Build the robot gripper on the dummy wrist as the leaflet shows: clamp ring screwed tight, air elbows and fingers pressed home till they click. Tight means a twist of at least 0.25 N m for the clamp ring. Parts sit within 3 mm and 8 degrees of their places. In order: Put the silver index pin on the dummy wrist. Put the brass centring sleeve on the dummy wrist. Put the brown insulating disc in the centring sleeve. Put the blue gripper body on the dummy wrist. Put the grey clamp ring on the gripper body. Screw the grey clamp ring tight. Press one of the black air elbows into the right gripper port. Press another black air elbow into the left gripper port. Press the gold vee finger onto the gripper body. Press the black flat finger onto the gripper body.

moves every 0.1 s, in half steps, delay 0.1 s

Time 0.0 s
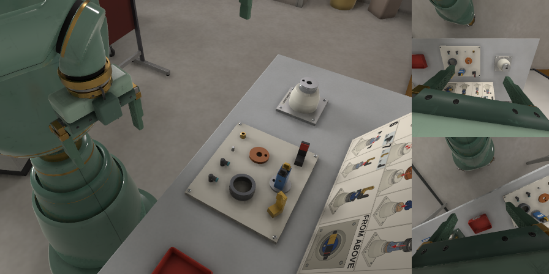C548 R457607337500600500571501571110e410541283 L527576400499600500571501570110e516550466

hold
B500503500
B501511500
L501500502 B502522500
B503533500
B504542500
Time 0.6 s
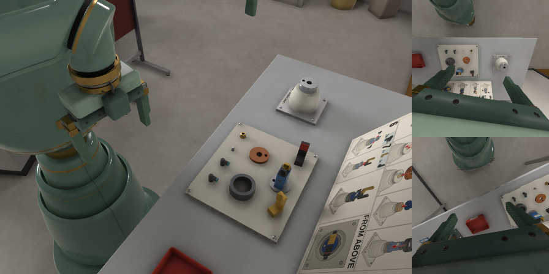C548 R461607340500600500571500571110e414541286 L532576403500600500571500570110e520550469

B504547501
R500498502 B504550501
B504550500
B504547500
B504542500
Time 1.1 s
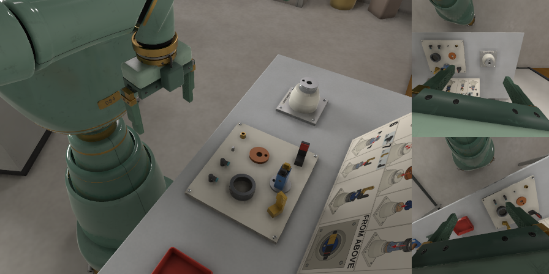C548 R481607357500600500571501571110e432541302 L551576420499600500571501570110e538550484

B503534500
B502523500
B501511501
hold
hold
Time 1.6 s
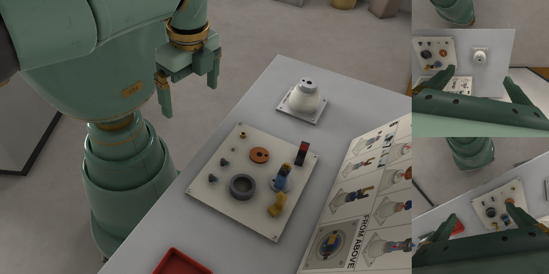C548 R491607365499600500571501571110e444541311 L561576429499600500571501570110e549550494

hold
hold
hold
hold
R486500488 L490510491500498500496
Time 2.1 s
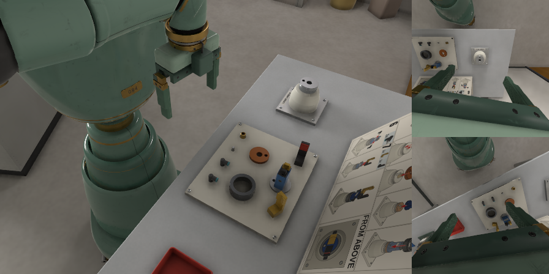C548 R491607365500600500571501571110e444541311 L561576428499600500571501570110e549550494

R473500475 L482526481500498500488
R455498456 L470548464500496500500
R442498442 L457562450500494500490
R431500431 L449572440500494500500
R425500428e401512450 L446576437498494500490
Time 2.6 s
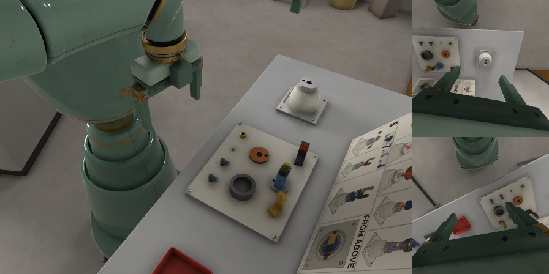C548 R481607355500600500571500571110e434540305 L554587420499600500568500573088e551552491

R424500425 L446580437498492500500
R424500425 L446580437498492500490
R424500425 L444578434498492500500
R424500425 L444580434498492500490
R424500425 L446580437498492500500
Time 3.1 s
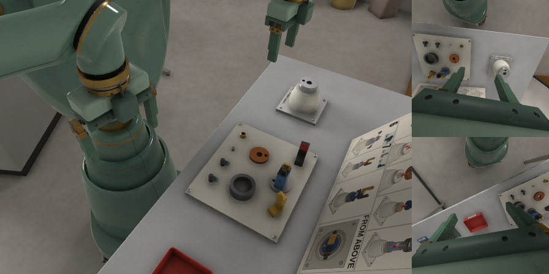C548 R461607336500600500571499571110e406544294 L540608404500600501563500578058e557559476

R425500428 L446582437498494500490
R435500438 L448582437498494500500
R451500450 L447584439498492500490
R469500469 L451586442498492500500e485564428
R484498483 L452588445498492500492e478568433
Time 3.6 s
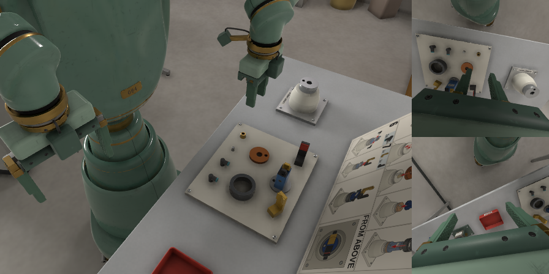C548 R445607321500600501571499571110e379548295 L526629388500600501558499582038e558572455

R493498494 L459588450498492500500e473566444
L467584461498494500500
R498500500 L479566476498496500500
L490546491
L498522500
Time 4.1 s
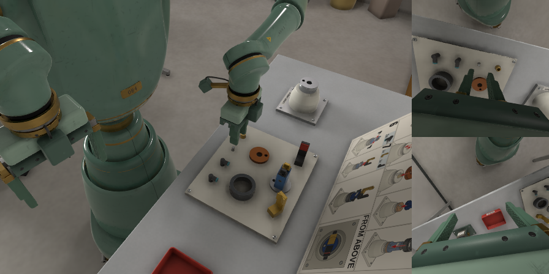C548 R444607319500600500570500571110e376548296 L518650378500600501554499584030e552587442

L502508500500498500497
L502500500500498500497
hold
hold
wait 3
L494518499
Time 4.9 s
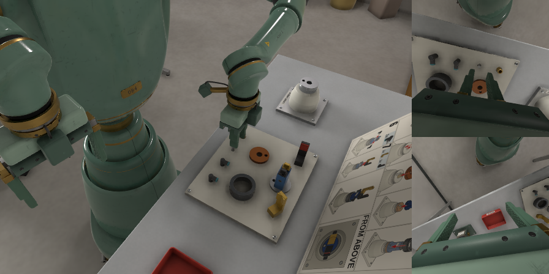C548 R444607319500600500571500571110e376548296 L518651378500600500553500585027e551589442

L492536498
L492542498
L498532500
L498518500
hold
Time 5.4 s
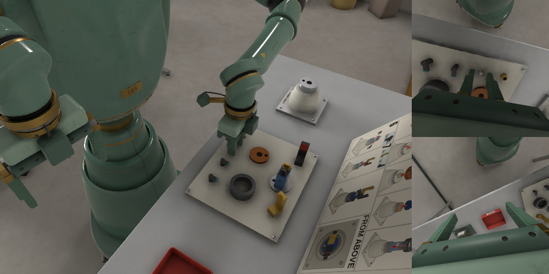C548 R444607319500600500571500571110e376548296 L517659377500600500553500585027e549593441

hold
hold
L500498500500500502473
hold
hold
L500500502
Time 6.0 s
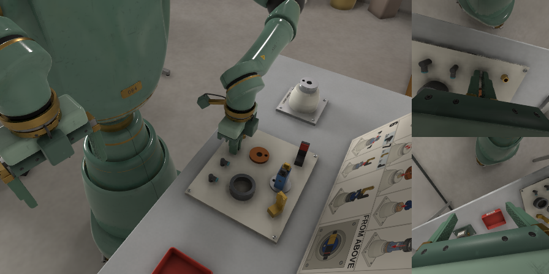C548 R444607319500600500571500571110e376548296 L517660377499600500553500585005e549593442

hold
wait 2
L500488500
L502476500
L505466503
L514458512
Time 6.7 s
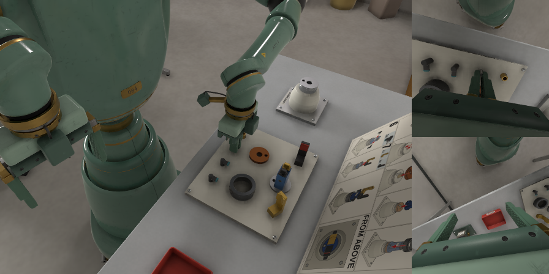C548 R444607319500600500571500571110e376548296 L517657377499600500553500585005e549592442

L532448527
L553440542
L567442554
L574446560
L579450563
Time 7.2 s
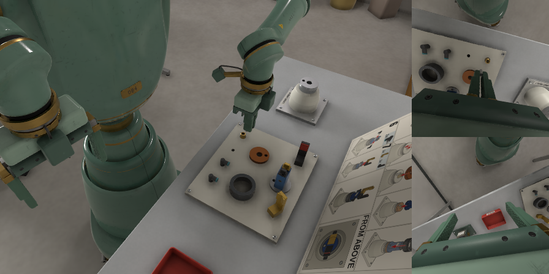C548 R444607319500600500571500571110e376548296 L527644385499600500553501585005e555582452

L581454564
L580458566
L582462566
L584466567502500499500
L584470567
